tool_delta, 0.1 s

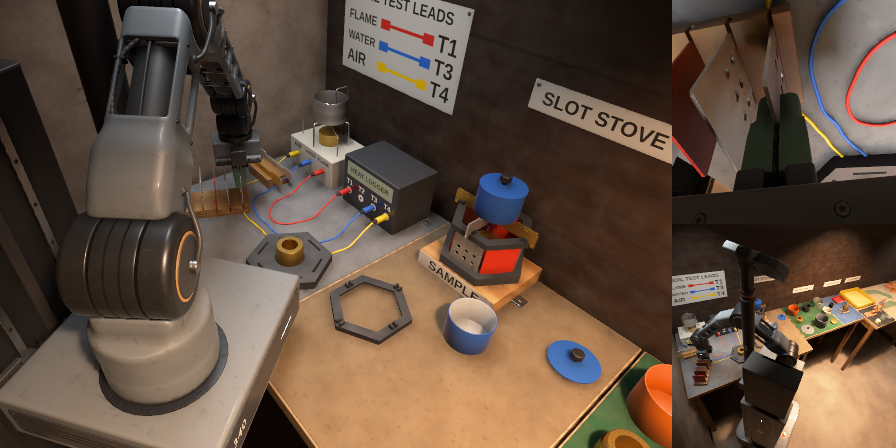R -190 544 851, 0 100 0, 97 0 25, 1. Base. Camera 1485, 3 62 79, 100 -4 0

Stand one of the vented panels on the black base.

R494503472500500503499 B500500500
